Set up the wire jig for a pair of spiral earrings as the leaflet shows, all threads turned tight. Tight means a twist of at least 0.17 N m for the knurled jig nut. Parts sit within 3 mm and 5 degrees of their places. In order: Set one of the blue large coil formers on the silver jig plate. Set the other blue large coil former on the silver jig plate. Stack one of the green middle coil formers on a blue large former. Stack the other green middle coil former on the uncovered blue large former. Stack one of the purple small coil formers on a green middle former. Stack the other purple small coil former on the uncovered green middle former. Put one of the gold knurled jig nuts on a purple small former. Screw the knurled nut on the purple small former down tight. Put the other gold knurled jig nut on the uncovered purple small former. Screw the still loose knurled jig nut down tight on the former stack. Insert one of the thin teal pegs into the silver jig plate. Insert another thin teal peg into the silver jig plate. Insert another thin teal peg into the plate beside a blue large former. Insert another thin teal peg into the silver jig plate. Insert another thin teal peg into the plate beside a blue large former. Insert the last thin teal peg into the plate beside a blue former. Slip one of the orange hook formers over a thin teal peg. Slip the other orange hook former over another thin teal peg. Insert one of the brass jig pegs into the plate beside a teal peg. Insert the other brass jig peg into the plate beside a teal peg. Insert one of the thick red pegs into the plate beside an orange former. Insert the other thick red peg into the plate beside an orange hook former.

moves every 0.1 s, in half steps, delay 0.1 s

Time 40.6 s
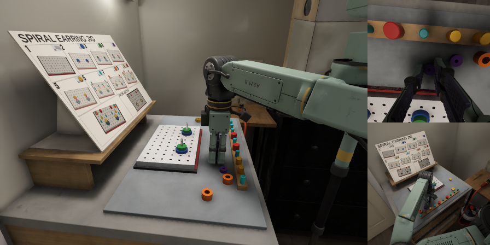C523 R524580377500600500494500400019e574527302

R488444520500502500500
R475438542500504500500
R463442565500504500500
R455454580500504500500
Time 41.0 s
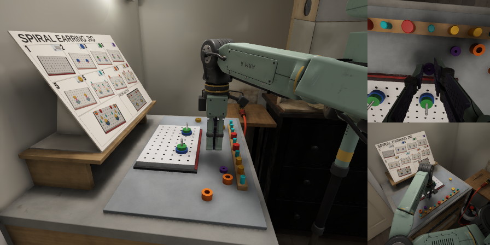C523 R521570382500600500492500400019e569522306

R452468582500504500500
R451480585500504500500
R453490584501504502500
R458498572501504502500
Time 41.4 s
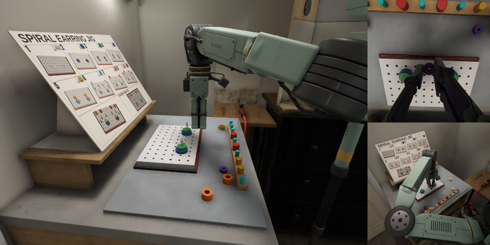C523 R511562399501600500489500401019e553516321

R465504558501504502500
R475512542
R485514526500502503500
R492510509
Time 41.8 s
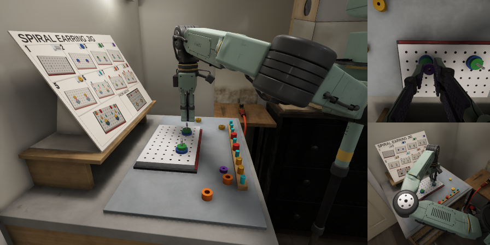C523 R504563413501600500487500401019e544515333

R498504501
hold
hold
R500502500
